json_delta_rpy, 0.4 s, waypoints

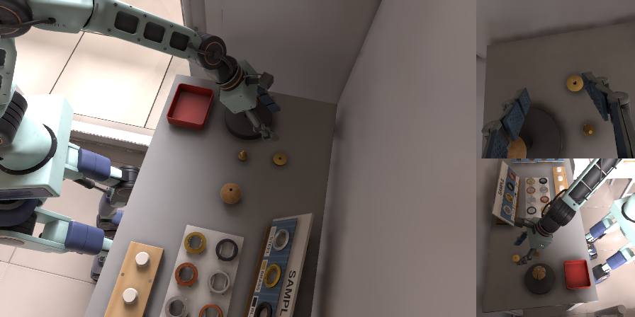R 646 26 145, 56 -9 -83, -15 -99 0, 78. Camera 512 -493 952, 5 46 -89, 100 -6 2

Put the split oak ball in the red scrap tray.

{"arm": {"position": {"x": -38.8, "y": 62.1, "z": 52.8}, "rotation": {"roll": -0.1, "pitch": -0.7, "yaw": -2.8}}}
